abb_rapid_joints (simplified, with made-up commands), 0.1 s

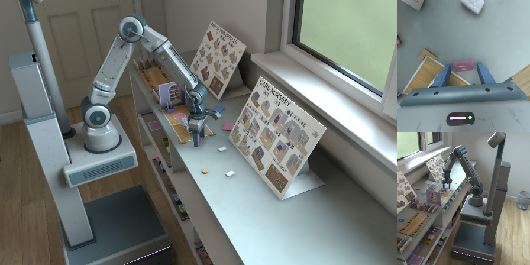R joints 3 27 -28 120 22 37 0, 439 -189 733, 0 1 -100, -73 -69 -1, 58. Torso joints 342. Base. Camera -83 -1432 1710, 32 76 -57, 91 -42 -5
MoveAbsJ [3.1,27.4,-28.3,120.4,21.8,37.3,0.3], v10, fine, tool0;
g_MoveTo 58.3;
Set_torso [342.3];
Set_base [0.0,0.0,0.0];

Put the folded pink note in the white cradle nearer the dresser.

MoveAbsJ [3.0,27.9,-28.2,120.2,21.5,37.4,0.3], v20, fine, tool0;
g_MoveTo 36.8;
Set_base [0.1,0.0,0.0];
